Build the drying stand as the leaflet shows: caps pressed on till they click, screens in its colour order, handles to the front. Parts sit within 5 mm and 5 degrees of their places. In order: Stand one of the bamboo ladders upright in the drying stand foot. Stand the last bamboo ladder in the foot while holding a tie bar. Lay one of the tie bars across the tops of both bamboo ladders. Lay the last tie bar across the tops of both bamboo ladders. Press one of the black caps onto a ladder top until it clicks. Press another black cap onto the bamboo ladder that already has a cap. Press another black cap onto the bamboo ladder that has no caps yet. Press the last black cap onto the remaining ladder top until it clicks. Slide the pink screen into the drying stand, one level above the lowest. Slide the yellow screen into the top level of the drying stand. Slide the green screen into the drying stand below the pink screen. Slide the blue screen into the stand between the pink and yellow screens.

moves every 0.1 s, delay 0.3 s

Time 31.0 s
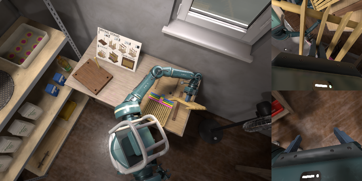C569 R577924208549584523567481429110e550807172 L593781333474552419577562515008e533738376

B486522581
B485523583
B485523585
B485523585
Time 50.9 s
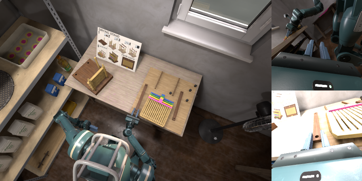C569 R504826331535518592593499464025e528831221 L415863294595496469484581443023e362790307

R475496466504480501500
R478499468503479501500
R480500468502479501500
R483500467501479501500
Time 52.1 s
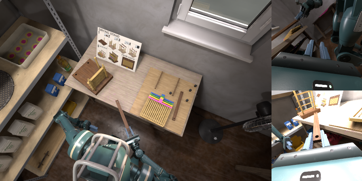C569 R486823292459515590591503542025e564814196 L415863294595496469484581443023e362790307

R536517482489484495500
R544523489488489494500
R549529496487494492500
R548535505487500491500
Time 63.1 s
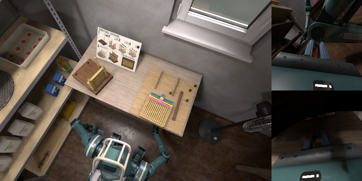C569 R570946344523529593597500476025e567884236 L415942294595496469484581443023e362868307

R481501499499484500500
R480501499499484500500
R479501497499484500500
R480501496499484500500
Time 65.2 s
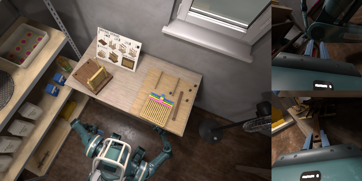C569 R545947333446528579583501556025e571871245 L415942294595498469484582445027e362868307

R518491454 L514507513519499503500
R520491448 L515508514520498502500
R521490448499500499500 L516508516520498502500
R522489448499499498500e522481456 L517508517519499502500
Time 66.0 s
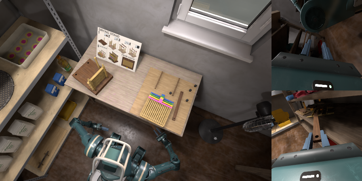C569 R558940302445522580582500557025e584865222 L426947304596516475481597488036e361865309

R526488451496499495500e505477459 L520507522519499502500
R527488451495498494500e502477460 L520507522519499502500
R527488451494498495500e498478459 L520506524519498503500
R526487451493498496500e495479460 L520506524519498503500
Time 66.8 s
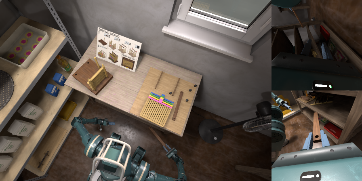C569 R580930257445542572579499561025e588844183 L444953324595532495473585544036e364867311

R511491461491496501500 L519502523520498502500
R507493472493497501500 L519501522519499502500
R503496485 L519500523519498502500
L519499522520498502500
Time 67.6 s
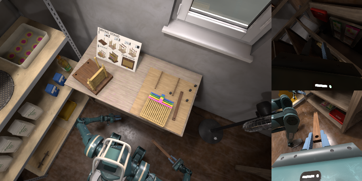C569 R587924234441554560575509565025e583837170 L459954342592535518466550580036e369874310

L518496520519498502500e510515495
L519496521519498502500
L525497522518499502500
L531500522515499502500
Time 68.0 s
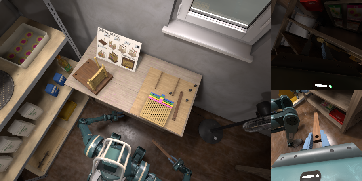C569 R587924234441554560575509565025e583837170 L467953352590531530463521590036e374880309

L531503519510499501500
L525505514
L516504508
L508502503
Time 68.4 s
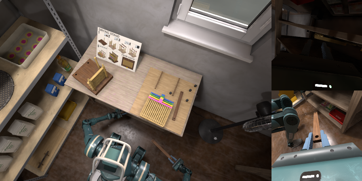C569 R587924234441554560575509565025e583837170 L479952361589526537461501592036e384887309

L502502500
hold
hold
hold
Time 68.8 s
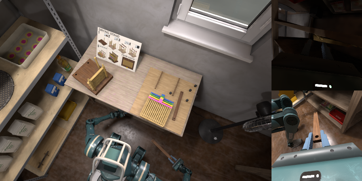C569 R587924234441554560575509565025e583837170 L483954363589525538461500592036e389889310

hold
hold
L499500501
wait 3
L503505506500503500500
L506508513501506500500
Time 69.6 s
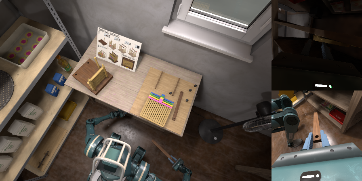C569 R587924234441554560575509565025e583837170 L483954363589526538461500592036e389889310

L512507514501505500500
L516506510
L519506507
L517505507500500501500
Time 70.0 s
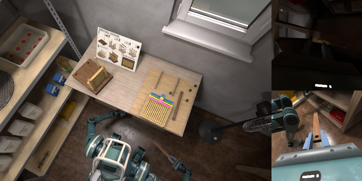C569 R587924234441554560575509565025e583837170 L484955366590525534464500593036e394888313

L511503504
hold
hold
L499500500500500500464
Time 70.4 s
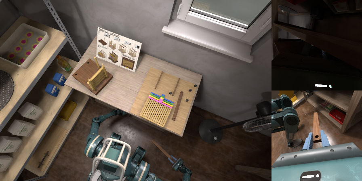C569 R587924234441554560575509565025e583837170 L492958370591526533467499594036e405890314

hold
hold
hold
hold
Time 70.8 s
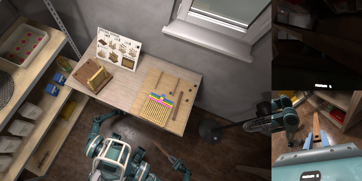C569 R587924234441554560575509565025e583837170 L492958370591526533466499594025e405890314

hold
hold
hold
L497501488500504500500
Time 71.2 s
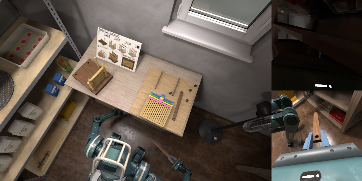C569 R587924234441554560575509565025e583837170 L492958370591526533466499594015e405890314

L494501477500509500500
L491501470500512500500
L491500469499512500500
L491500468499512500500
L491500469500512500500
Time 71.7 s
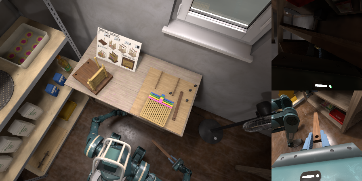C569 R587924234441554560575509565025e583837170 L490958363594526524476499597015e401888315

L492500474500511499500
L494500479500509499500
L497500487500505500500
L499500493500503500500
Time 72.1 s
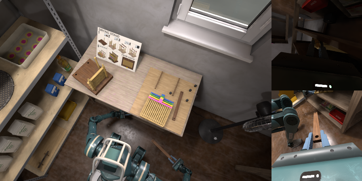C569 R587924234441554560575509565025e583837170 L486958350596526508492500600015e396886315

L499500497
hold
L500500500
hold
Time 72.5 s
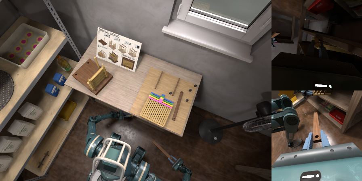C569 R587924234441554560575509565025e583837170 L485958347597526503497500600015e395886316

hold
hold
L500500500500500500521
hold
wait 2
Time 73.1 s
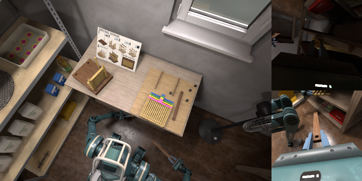C569 R587924234441554560575509565025e583837170 L485958347597526503497500600016e395886316

hold
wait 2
Le498503496
Le496507491
Le496509489
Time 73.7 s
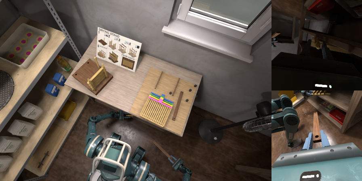C569 R587924234441554560575509565025e583837170 L485958347597526503497500600036e395886316

Le496509489
Le497510488
L501500500e497510488
L493497500e490504491
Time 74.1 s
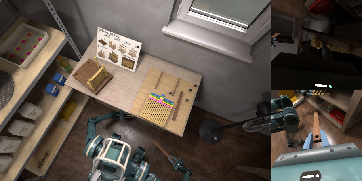C569 R587924234441554560575509565025e583837170 L485958347597526503497500600036e393889312

L479491501499499501500e477494496
L479485503496498504500
L496481506491496508500
L513480507489493511500
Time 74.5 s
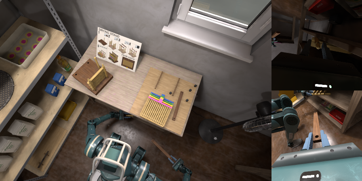C569 R587924234441554560575509565025e583837170 L485958346597526502497500600036e391891308

L518481508488490512500
L518484508489488511500
L518486509490486510500
L517489508492485509500
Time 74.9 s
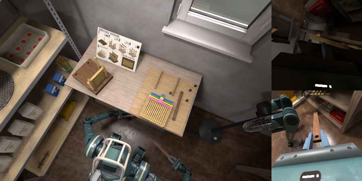C569 R587924234441554560575509565025e583837170 L482951349593536505491510599036e383883312

L515491507493484509500
L514494506495483508500
L513496506497482507500
L511498505498481506500
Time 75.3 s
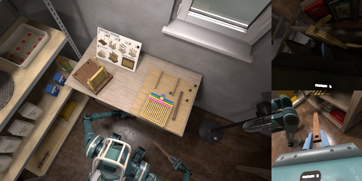C569 R587924234441554560575509565025e583837170 L490944352584552518467521592036e386872322

L510499505499481505500
L508501505500481505500
L508502505501481505500
L507502504502481505500
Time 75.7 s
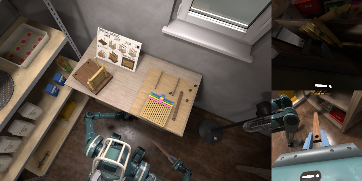C569 R587924234441554560575509565025e583837170 L495942355571560536442521579036e392873324

L506503504503481504500e523516494
L505504503503481504500e525516493
L504505503504481503500e527516492
L503506502504481503500
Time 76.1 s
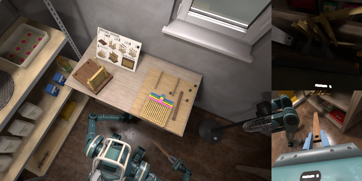C569 R587924234441554560575509565025e583837170 L498943356557564552424517563036e397879322

L503506502505481503500
L503506501505481504500
L502506501505481504500
L501506501506481503500
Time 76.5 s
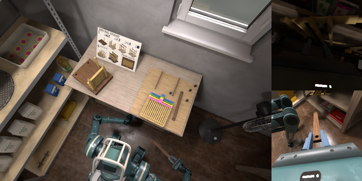C569 R587924234441554560575509565025e583837170 L500945357538563568409510541036e408885319

L501507500506482503500
L501506499505485502500
L501504499504489502500
L500503499502493501500
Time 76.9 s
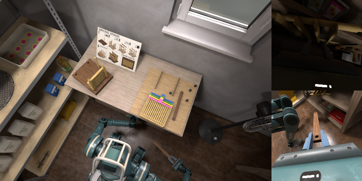C569 R587924234441554560575509565025e583837170 L501948358511558581401503512036e425892311

L500501500501496501500
hold
hold
hold
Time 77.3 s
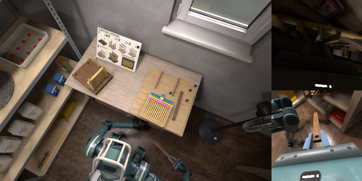C569 R587924234441554560575509565025e583837170 L501950357498554584400500497036e432893307

L501508512e509492507
L501515523501499500500e516489507
L500516528e517492502
L499514522e512499495
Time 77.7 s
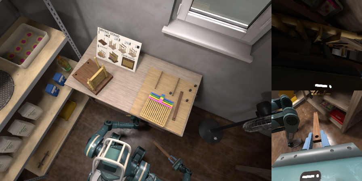C569 R587924234441554560575509565025e583837170 L501950358497554584400500497036e433892308

L499509514e507501495
hold
hold
L500500500500500500464
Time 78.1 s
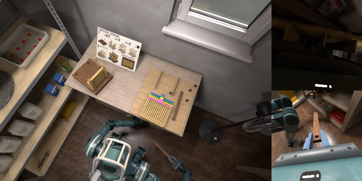C569 R587924234441554560575509565025e583837170 L501956368496553585400500495036e439891307

L500500500
hold
hold
hold
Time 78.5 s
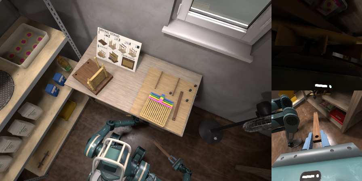C569 R587924234441554560575509565025e583837170 L501957368496553585400500495029e439891307

hold
hold
hold
L500492497
